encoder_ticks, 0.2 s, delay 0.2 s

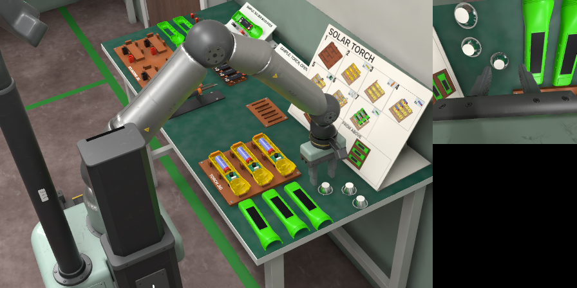R joints 100 40 -1 99 -1 41 -101, -66 -527 58, -2 0 -100, -2 100 0, 46. Torso joints 493. Camera -1019 140 1206, 70 -28 -66, -44 -90 -9
3189,2504,2041,3178,2031,2510,902,46,493

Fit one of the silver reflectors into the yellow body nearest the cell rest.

3196,2530,2041,3149,2031,2508,896,46,493
